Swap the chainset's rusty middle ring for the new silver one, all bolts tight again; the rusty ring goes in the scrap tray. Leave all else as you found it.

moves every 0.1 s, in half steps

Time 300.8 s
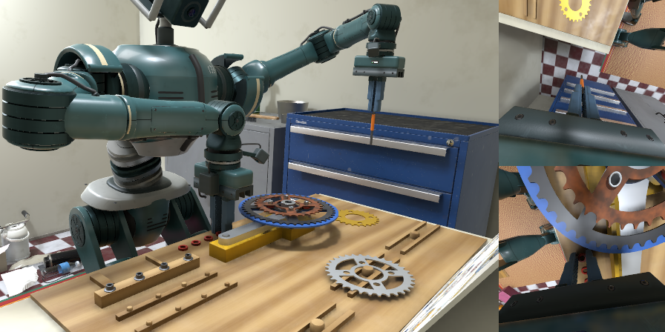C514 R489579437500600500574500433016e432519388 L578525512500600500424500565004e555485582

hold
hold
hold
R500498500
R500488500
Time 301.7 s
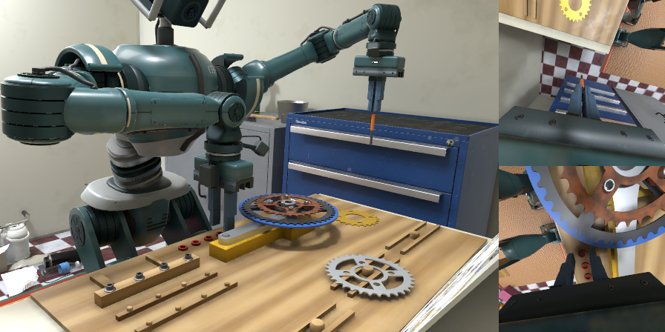C514 R489576437500600500574500433027e432517388 L578525512500600500424500565004e555485582

hold
R500498500498502500540
R502470498492528490540
R506434496486560478539
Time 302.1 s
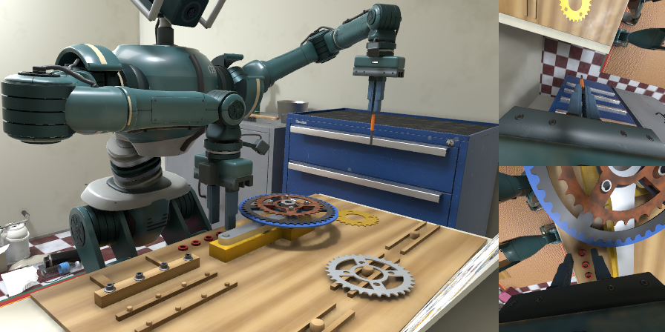C514 R489573436502600498569497428038e432516388 L578525512500600500424500565004e555485582

R518420498484582466500
R534430504484586462500
R560456515490586458500
R582480523494584454500
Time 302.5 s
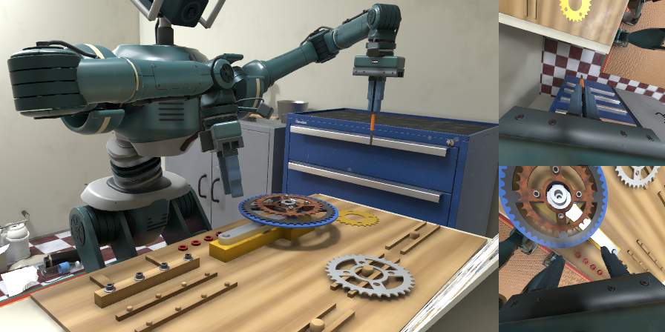C514 R497559437522595480513477404068e437509390 L578525512500600500424500565004e555485582

R592494527498580450500e592498533
R592496527502576448500e590506539
R588504525507574442500e582522541
R578514523511570440500e570536539
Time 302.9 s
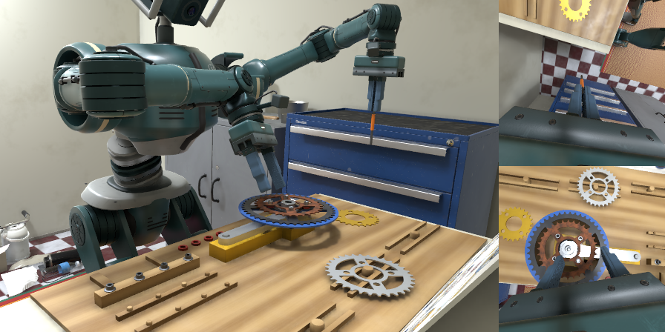C514 R513558442538586465458482411068e456510398 L578525512500600500424500565004e555484582

R550518514508548456500
R520514506
R502510500500504496500
hold
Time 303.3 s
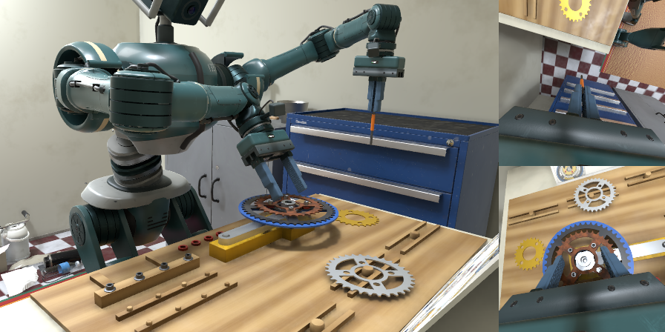C514 R522561445548577457433500426068e462515402 L578525512500600500424500565004e555484582

hold
hold
hold
R498508500
R498516500
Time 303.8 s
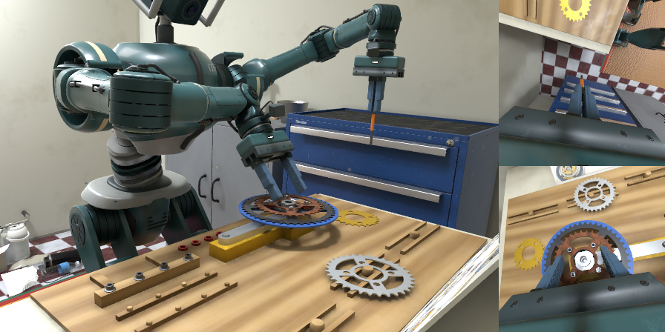C514 R522562445548577457433500426068e462515402 L578525512500600500424500565004e555484582

R500524500
R500524500
R500516500
hold
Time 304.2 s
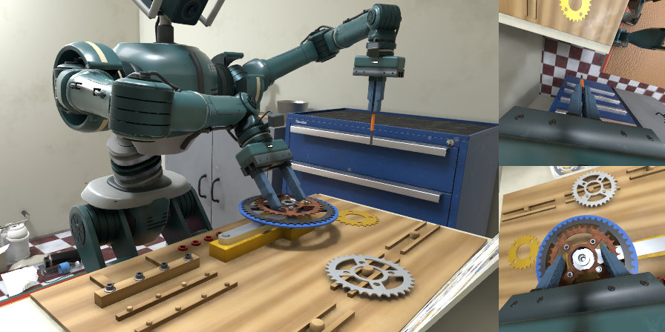C514 R522566445548577457433500426068e462518402 L578525512500600500424500565004e555484582

hold
hold
R500500500500500500460
R500500500500500500460
R500500500500500500460
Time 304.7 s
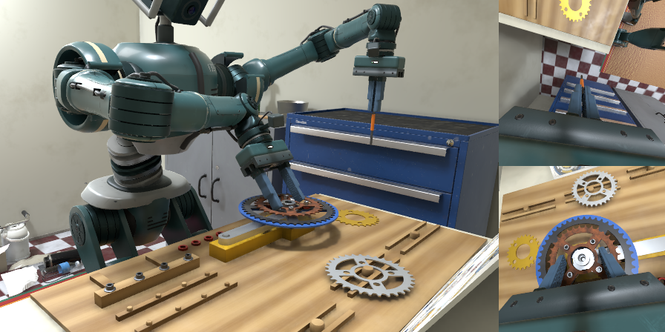C514 R522567445548577457433500426057e462518402 L578525512500600500424500565004e555484582

R500500500500500500460
R500500500500500500490
R500500500500500500490
R500490500500500500490
R500476500
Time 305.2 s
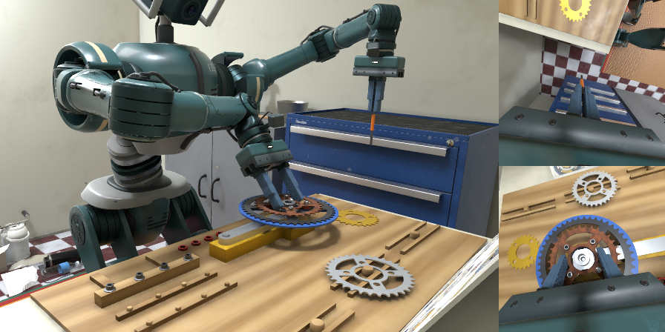C514 R522566445547577457433500426055e462517402 L578525512500600500424500565004e555484582

R492464478500502500500
R477460438502506500500
R463466404502510500500
R455478392500510500500
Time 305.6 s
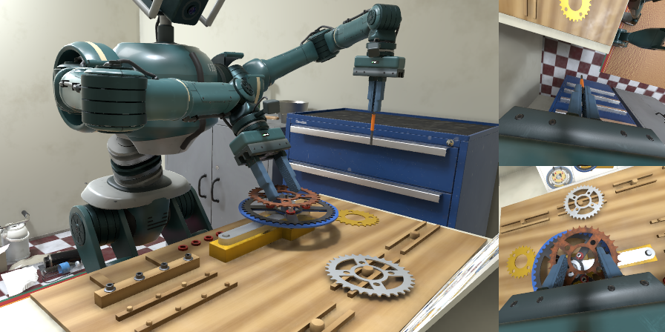C514 R518559433546577456430500428055e451514395 L578525512500600500424500565004e555484582

R453490394500510500500e390488457
R453496394500512500500
R451500394500512502500
R451498392500512502500
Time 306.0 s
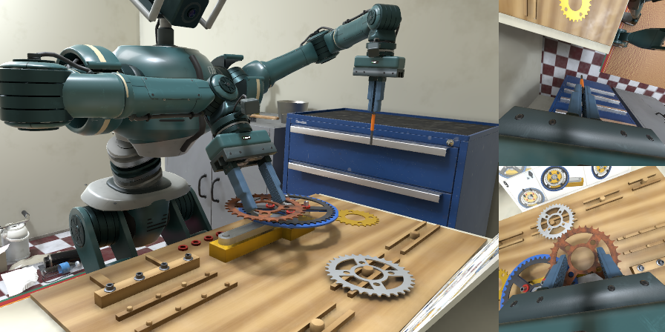C514 R508557411542577452425500434055e428513388 L578525512500600500424500565004e555485582

R451500392500512500500
R451500394500512500500e400500497
R451500394500510500500e410496505
R451498394500510500500
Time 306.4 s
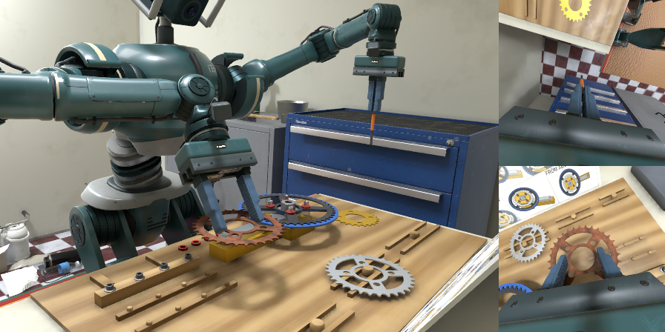C514 R498558388538578450420500440055e408513387 L578525512500600500424500565004e555484582

R451500394500512500500
R451498394498512500500
R451500394498510500500
R451498394500510500500
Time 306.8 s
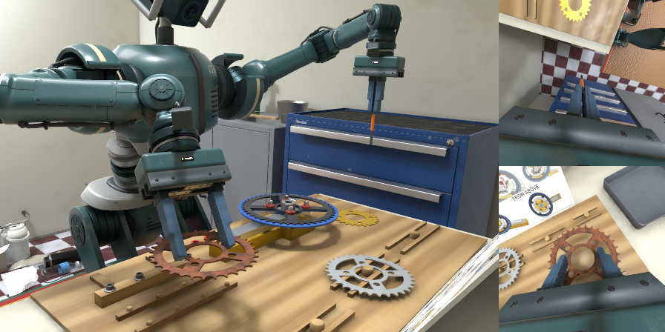C514 R487558366533578447416500446055e394515389 L578525512500600500424500565004e555485582

R451498394500512500500
R453498394498512500500e476498510
R451500394498512500500e482494508
R451498394498512498500
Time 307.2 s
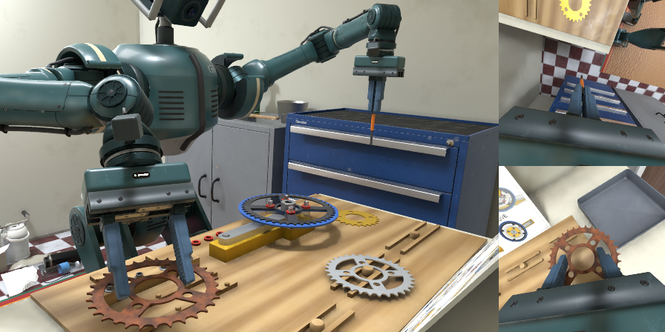C514 R477558343529578444411499454055e388514391 L578525512500600500424500565004e555485582

R457500394500510498500
R465502390498510500500
R477508388498512500500
R491516388498512500500
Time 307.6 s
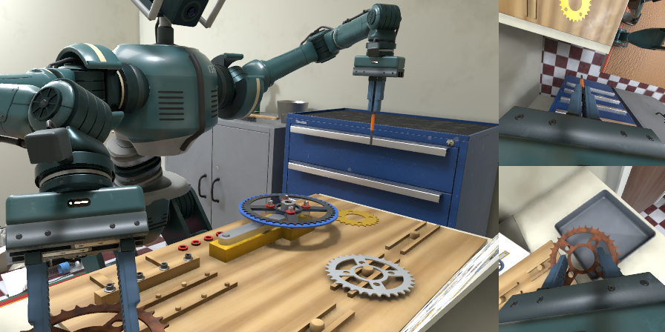C514 R470559320525577442408500461055e392515390 L578525512500600500424500565004e555485582

R499538400498512500500
R503566422498510500500
R500570450498508498500
R502548478
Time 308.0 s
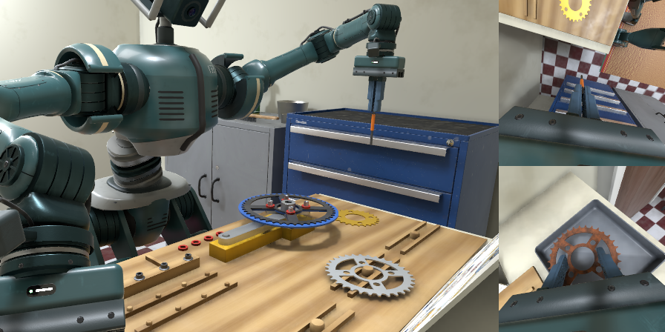C514 R469570303521577440405500468055e404519387 L578525512500600500424500565004e555485582

R504520496498502500500
hold
hold
R500500502
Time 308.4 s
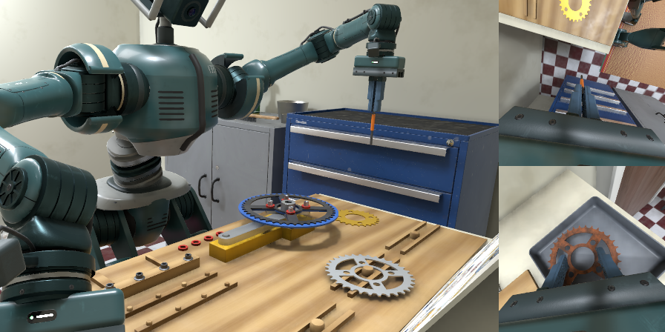C514 R470573302520577439405500468055e405520387 L578525512500600500424500565004e555485582

hold
hold
hold
R484506492e494494502
R470516486
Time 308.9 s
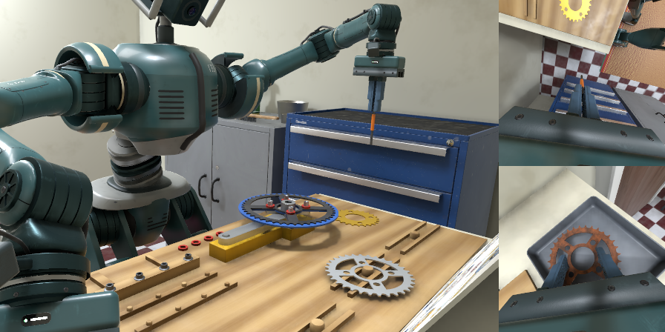C514 R468573301520577439405500469055e405520387 L578525512500600500424500565004e555484582

R472528488
R488536494
R498524498
hold
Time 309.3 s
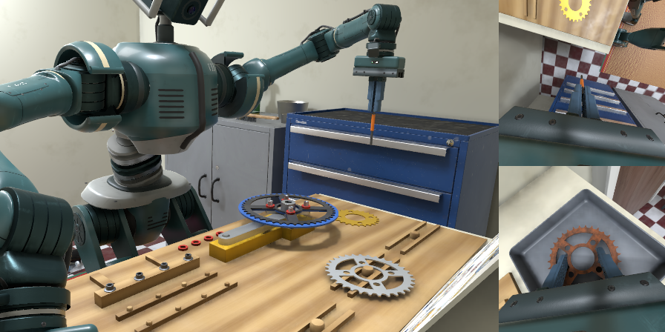C514 R465579300520577439405500468055e404522388 L578525512500600500424500565004e555484582

hold
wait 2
R500502500
R500504500
R500508500
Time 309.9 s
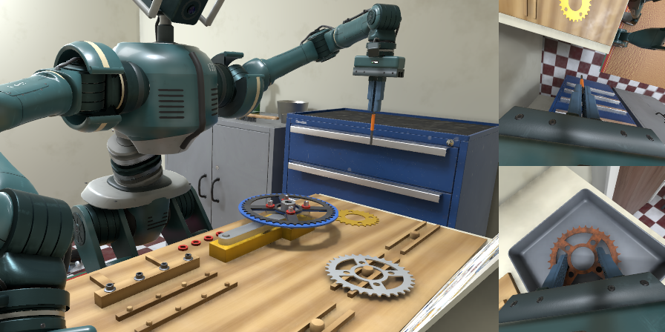C514 R465579300520576439405500469055e404522388 L578525512500600500424500565004e555484582

R500510500
R500500500
hold
hold
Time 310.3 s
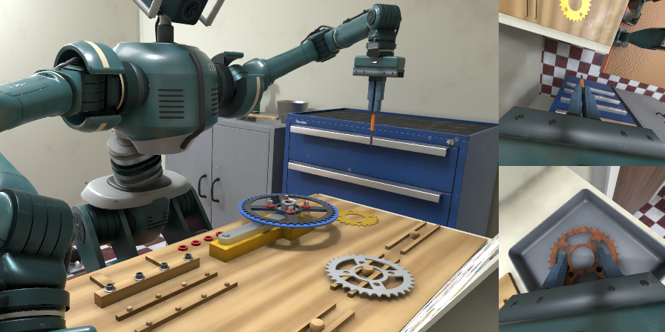C514 R465579300520577439405500468055e404522388 L578525512500600500424500565004e555484582

hold
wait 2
R500500500500500500514
hold
hold
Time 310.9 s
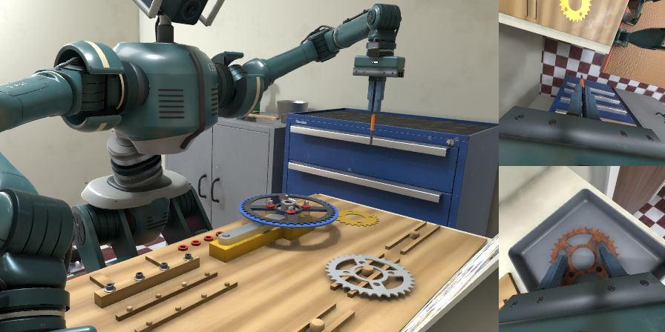C514 R465579300520577439405500468068e404522388 L578525512500600500424500565004e555484582

hold
R500496500
R500482502
R500466502
